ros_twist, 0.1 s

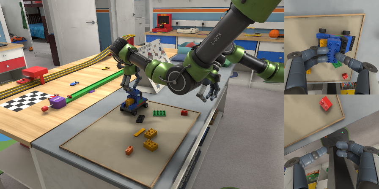R 302 2 118, 0 0 -100, -14 -99 0, 21, tips 0 -19 130, 12 18 131, -12 18 131. L 644 125 122, 1 0 -100, 8 -100 0, 15, tips 0 17 128, 12 -15 130, -12 -16 130. Base. Camera -46 802 533, 62 -67 -41, -74 -67 -3

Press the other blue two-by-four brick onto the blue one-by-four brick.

right_twist: {linear: {x: 0.000, y: 0.000, z: 0.000}, angular: {x: 0.00, y: 0.00, z: 0.00}}
right_gripper: {position: 0.021}
right_thumb: {thumb_x: 0.000, thumb_y: 0.000, thumb_z: 0.000}
right_index: {index_x: 0.000, index_y: 0.000, index_z: 0.000}
right_middle: {middle_x: 0.000, middle_y: 0.000, middle_z: 0.000}
left_twist: {linear: {x: 0.003, y: -0.004, z: -0.019}, angular: {x: 0.00, y: 0.00, z: 0.00}}
left_gripper: {position: 0.000}
left_thumb: {thumb_x: 0.000, thumb_y: 0.000, thumb_z: 0.000}
left_index: {index_x: 0.000, index_y: 0.000, index_z: 0.000}
left_middle: {middle_x: 0.000, middle_y: 0.000, middle_z: 0.000}
cmd_vel: {linear: {x: 0.000, y: 0.000}, angular: {z: 0.00}}
